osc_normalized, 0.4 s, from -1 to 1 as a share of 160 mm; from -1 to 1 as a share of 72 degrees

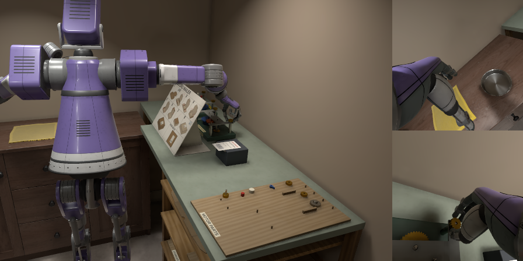R 293 -686 109, -1 0 -100, -23 -97 0, 23, tips 15 28 123, 24 67 125, 6 66 125, -10 42 58. L 496 175 245, 0 0 -100, -100 0 0, 96, tips 15 12 123, 21 -106 124, 4 -106 125, -13 -107 122. Base. Camera -1251 -187 725, 90 -18 -39, -18 -98 4

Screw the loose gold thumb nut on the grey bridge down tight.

[-0.005, 0.003, 0.000, -0.003, -0.003, 0.607, 0.53, 0.000, -0.008, 0.003, 0.000, 0.010, 0.001, 0.000, 0.000, 0.000, 0.000, -0.003, 0.015, 0.000, 0.000, 0.000, 0.000, 0.000, 0.000, -1.00, 0.000, 0.000, 0.000, 0.000, 0.000, 0.000, 0.000, 0.000, 0.000, 0.000, 0.000, 0.000, 0.000, 0.000, 0.000]
